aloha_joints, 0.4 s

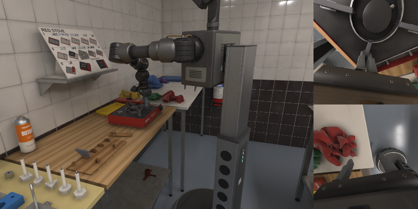R joints 98 59 -119 131 -71 -20 49, 403 -381 133, 16 -7 -98, -93 -34 -13, 76. L joints 89 15 -110 101 -67 -2 59, 474 96 99, -4 -7 -100, 90 -43 0, 7. Torso joints 873. Camera -444 1059 513, 62 -73 -30, -77 -64 -2
[1.558, 0.270, -1.915, 1.762, -1.161, -0.033, 1.036, 0.07, 1.719, 1.031, -2.072, 2.281, -1.235, -0.356, 0.860, 0.69, 0.873]

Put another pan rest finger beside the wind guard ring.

[1.558, 0.270, -1.914, 1.764, -1.161, -0.033, 1.039, 0.24, 1.719, 1.031, -2.072, 2.282, -1.236, -0.356, 0.861, 0.69, 0.873]
